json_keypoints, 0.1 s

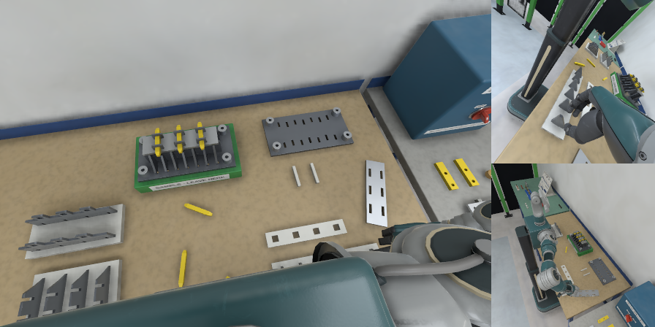R 93 -366 80, 0 7 -100, -1 100 7, 20, tips 15 29 124, 23 64 125, 6 64 125, -10 40 66, -21 39 60. Base. Head -10 64. Camera 111 -17 676, 43 -7 -90, -17 -98 0
{"arm": {"points": [92.8, -373.7, 199.9, 93.4, -385.4, 78.8, 93.2, -345.9, 81.5], "thumb": [15.0, 29.4, 124.0], "index": [23.4, 64.0, 125.2], "middle": [6.2, 64.0, 125.0], "ring": [-9.7, 40.2, 66.0], "little": [-21.4, 39.0, 59.7]}, "base": [0.0, 0.0, 0.000], "head": [-0.174, 1.116]}

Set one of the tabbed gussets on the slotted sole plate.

{"arm": {"points": [91.6, -372.5, 197.2, 92.3, -384.5, 76.2, 92.0, -344.3, 78.9], "thumb": [15.1, 29.1, 124.1], "index": [23.5, 64.3, 125.9], "middle": [6.2, 64.2, 125.1], "ring": [-9.8, 40.3, 66.6], "little": [-21.3, 39.1, 60.0]}, "head": [-0.174, 1.114]}
